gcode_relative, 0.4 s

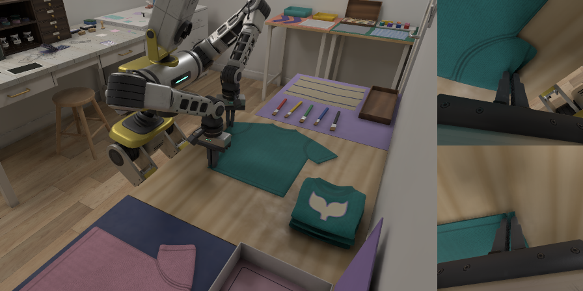R 334 -146 14, 1 0 -100, -100 0 -1, 5. L 256 113 15, 0 0 -100, -85 -53 0, 5. Base. Camera 780 -873 660, -42 72 -56, 86 51 1

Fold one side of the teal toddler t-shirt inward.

T1 G91 G1 X0.9 Y0.7 Z2.4 A-0.3 B0.8 C-0.5 S5.1
T2 G91 G1 X0.1 Y0.1 Z5.5 A0.3 B0.2 C0.0 S5.1
